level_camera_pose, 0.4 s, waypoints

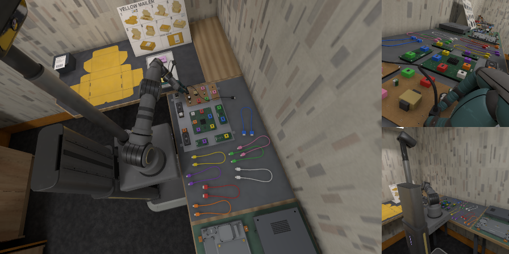R -137 859 612, 58 81 5, 26 -12 -96, 6, tips 16 27 104, 13 52 106, 6 38 53. Base. Camera 903, -11 91 39, 99 12 0
R466715403558581505526488404006t500500500i500500500m500500500 B500500500

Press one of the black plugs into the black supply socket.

R466711403557582507521493402009t499498500i500504499m500500502
